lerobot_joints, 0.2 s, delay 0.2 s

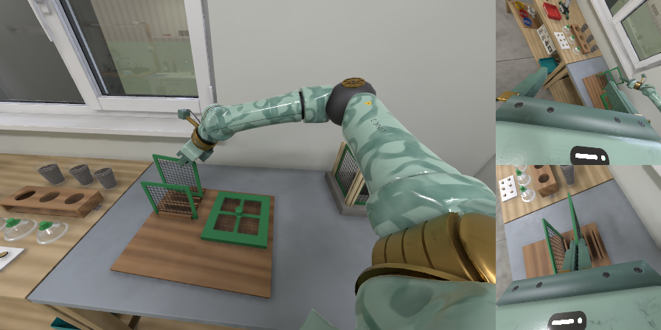R joints 123 50 -118 99 94 -41 -147, 652 -220 207, 61 34 -72, 52 -85 4, 3. L joints 3 71 87 143 -111 123 17, 303 364 424, 84 -22 -50, 1 -91 42, 110. Torso joints 251. Base. Head -42 35. Camera 168 -59 522, 60 -55 -58, -67 -74 0
{"right_j1.pos": 122.6, "right_j2.pos": 50.2, "right_j3.pos": -117.7, "right_j4.pos": 98.6, "right_j5.pos": 94.4, "right_j6.pos": -40.9, "right_j7.pos": -147.2, "right_grip.pos": 3, "left_j1.pos": 3.3, "left_j2.pos": 71.2, "left_j3.pos": 87.4, "left_j4.pos": 142.7, "left_j5.pos": -111.5, "left_j6.pos": 123.3, "left_j7.pos": 17.0, "left_grip.pos": 100, "t1.pos": 251.3, "forward.pos": 0.0, "left.pos": 0.0, "turn_left.pos": 0.0, "pan.pos": -42.4, "tilt.pos": 35.2}

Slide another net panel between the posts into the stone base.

{"right_j1.pos": 131.6, "right_j2.pos": 54.5, "right_j3.pos": -122.3, "right_j4.pos": 102.4, "right_j5.pos": 88.3, "right_j6.pos": -51.4, "right_j7.pos": -123.8, "right_grip.pos": 0, "left_j1.pos": 3.5, "left_j2.pos": 71.5, "left_j3.pos": 87.6, "left_j4.pos": 142.4, "left_j5.pos": -111.4, "left_j6.pos": 123.5, "left_j7.pos": 17.0, "left_grip.pos": 100, "t1.pos": 249.7, "forward.pos": 0.0, "left.pos": -0.2, "turn_left.pos": 0.0, "pan.pos": -42.4, "tilt.pos": 35.2}
